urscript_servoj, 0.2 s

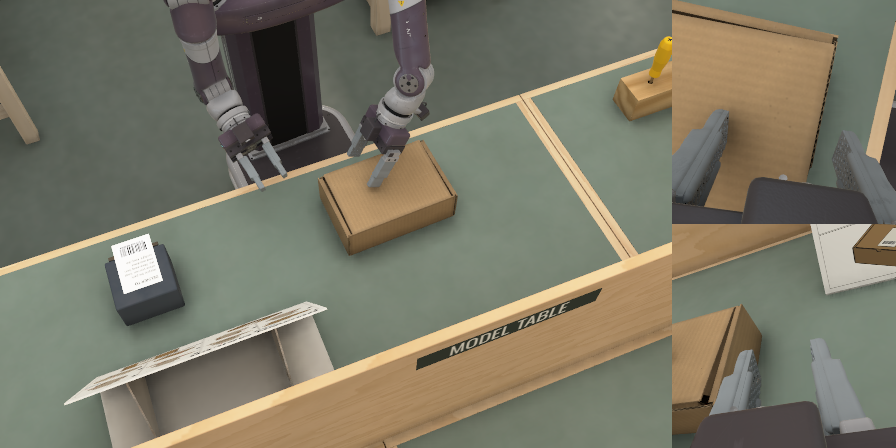R joints 15 18 79 90 -24 -77 8, 464 -206 125, 93 16 -34, 10 -98 -19, 40. L joints -13 42 30 78 -120 -32 50, 499 -18 95, 8 -49 -87, -100 -3 -7, 81. Torso joints 733. Base. Camera 1353 -405 1380, -50 18 -85, 41 91 -4
servoj([0.2602, 0.3110, 1.3771, 1.5782, -0.4144, -1.3402, 0.1479]) # right
rq_move(147) # right
servoj([-0.2239, 0.7355, 0.5322, 1.3593, -2.0898, -0.5654, 0.8779]) # left
rq_move(36) # left
set_torso([0.733])
set_base([0.000, 0.000, 0.0000])

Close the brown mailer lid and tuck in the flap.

servoj([0.4810, 0.3251, 1.3274, 1.6282, -0.5623, -1.3169, 0.4777]) # right
servoj([-0.2250, 0.7612, 0.5444, 1.3386, -2.0655, -0.5569, 0.8538]) # left
rq_move(37) # left
